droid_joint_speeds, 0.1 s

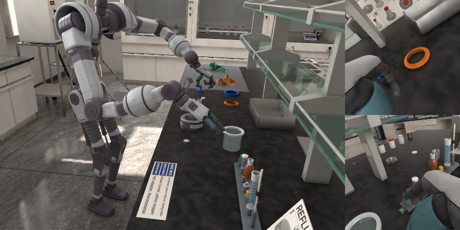R joints 36 15 -3 94 15 -64 60, 843 -255 963, 42 53 -73, 77 -64 -3, 119, tips 21 -14 152, 30 130 154, 6 130 155. L joints 50 81 -65 112 34 -51 73, 575 510 888, -1 1 -100, -94 -35 0, 26, tips 24 -26 133, 25 -90 135, 8 -54 93. Torso joints 546. Base. Camera 1139 -1455 1512, -36 85 -39, 92 40 3

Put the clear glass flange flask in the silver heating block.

[0.28, -0.14, -0.19, -0.46, -0.07, 0.13, -0.11, 0.00, 0.000, 0.000, 0.000, 0.000, 0.000, 0.000, 0.000, 0.000, 0.000, 0.00, 0.00, 0.00, 0.01, 0.00, 0.00, 0.00, 0.78, 0.000, 0.000, 0.000, 0.000, 0.000, 0.000, 0.000, 0.000, 0.000, 0.000, 0.000, 0.000, 0.00]
